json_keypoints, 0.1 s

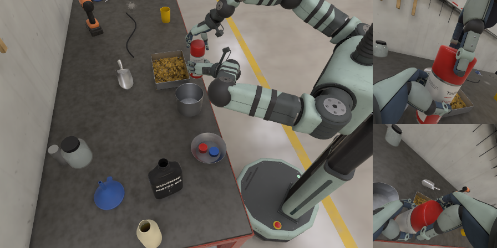R 622 22 269, 1 -1 -100, 94 34 0, 69, tips 13 -3 105, 17 82 106, 3 76 105, -10 76 102. L 622 23 186, 71 -61 -36, -65 -76 0, 62, tips 12 -4 105, 18 -80 107, 3 -76 105, -11 -76 103. Camera 161 775 910, 34 -48 -81, -83 -56 -1
{"right": {"points": [620.9, 23.7, 389.2, 579.8, 7.2, 269.1, 663.4, 37.2, 269.2], "thumb": [12.9, -2.7, 105.4], "index": [17.3, 81.7, 106.5], "middle": [3.3, 75.8, 105.4], "ring": [-10.3, 76.1, 102.3]}, "left": {"points": [536.6, 96.3, 229.5, 594.9, -7.5, 186.1, 648.1, 54.5, 186.0], "thumb": [11.6, -3.6, 104.5], "index": [17.5, -79.9, 106.9], "middle": [3.2, -75.8, 105.2], "ring": [-11.0, -76.0, 102.7]}}

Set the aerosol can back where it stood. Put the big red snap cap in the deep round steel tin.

{"right": {"points": [620.5, 23.6, 389.1, 590.6, 11.1, 269.1, 651.8, 33.1, 269.2], "thumb": [13.8, 33.7, 103.8], "index": [16.6, 62.2, 107.9], "middle": [3.2, 63.1, 103.4], "ring": [-10.8, 76.8, 102.2]}, "left": {"points": [536.8, 96.5, 230.3, 600.0, -1.7, 186.9, 643.3, 48.9, 186.8], "thumb": [16.2, -41.6, 96.5], "index": [17.4, -67.1, 107.9], "middle": [4.0, -64.6, 103.4], "ring": [-10.9, -71.0, 102.7]}}
